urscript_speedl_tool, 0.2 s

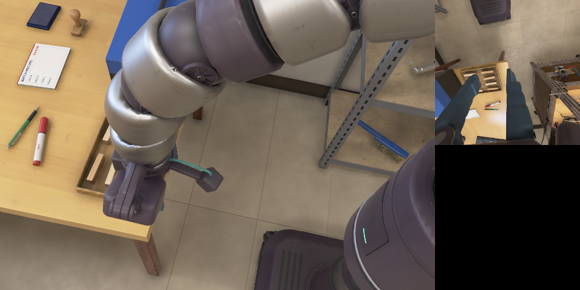R -71 663 250, -3 100 0, -21 0 -98, 73. Camera 935, 5 88 48, 100 -6 0

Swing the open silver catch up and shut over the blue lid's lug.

speedl(in_tool([0.031, -0.177, 0.083, 0.04, -0.40, 0.04]), a=5)
rq_move(182)
